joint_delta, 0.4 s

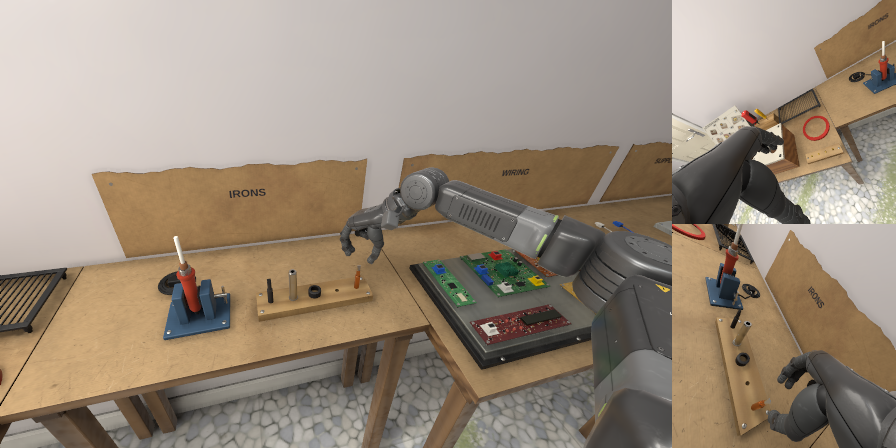R joints 87 70 -80 87 93 -55 -11, 553 -394 123, 1 0 -100, 90 44 1, 38, tips 15 20 124, 23 74 125, 6 74 125, -10 40 66, -21 39 60. L joints 32 108 12 108 107 -86 21, 356 430 392, 0 0 -100, -100 0 0, 96, tips 15 12 123, 21 -106 124, 4 -106 125, -13 -107 122, -28 -104 102. Torso joints 230. Base. Head -31 28. Camera 121 -47 557, 71 -45 -54, -51 -86 5

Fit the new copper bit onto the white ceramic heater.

R466496494494498535492491t500504500i500496500m500494500r500500500l500500500 B500500500
